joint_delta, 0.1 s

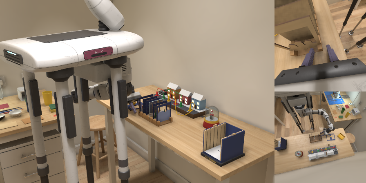R joints -101 72 93 104 63 96 93, 544 201 30, -11 -70 -70, -99 16 0, 42. Torso joints 620. Base. Camera -664 -1158 787, 63 71 -33, 74 -67 -3

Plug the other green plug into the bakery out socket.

R500500500500500500500460 B500500500
